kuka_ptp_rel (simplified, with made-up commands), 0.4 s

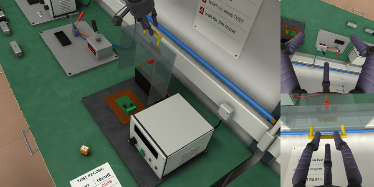R joints 32 35 13 65 -38 34 5, 622 -607 366, 30 -30 -91, 29 93 -21, 34. L joints -30 49 -6 74 -18 74 37, 574 -78 528, 0 0 -100, 0 100 0, 102. Torso joints 469. Camera -152 -700 861, 67 10 -73, 19 -98 5

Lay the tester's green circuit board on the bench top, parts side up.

R: PTP_REL {A1 -0.50, A2 -9.01, A3 5.86, A4 10.70, A5 -2.43, A6 -0.40, A7 12.50}
L: PTP_REL {A1 -0.01, A2 0.31, A3 -0.06, A4 -0.37, A5 0.01, A6 0.18, A7 -0.02}
